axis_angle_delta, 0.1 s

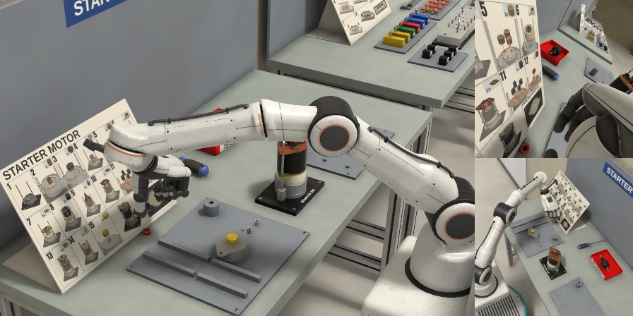R 695 249 91, 11 0 -99, 3 -100 1, 16, tips 24 40 154, 24 93 156, 9 61 106, -14 57 94, -30 55 85. Base. Camera -232 1410 1109, 44 -74 -51, -86 -52 0

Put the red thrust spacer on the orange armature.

position: 1.0 0.5 -2.9; rotation: -0.02 0.05 -1.00 3.2; gripper: 1.6; thumb: 0.0 0.0 -0.1; index: 0.0 0.0 0.0; middle: 0.0 0.0 0.0; ring: 0.0 0.0 0.0; little: 0.0 0.0 0.0
base: 0.0 0.0 0.0
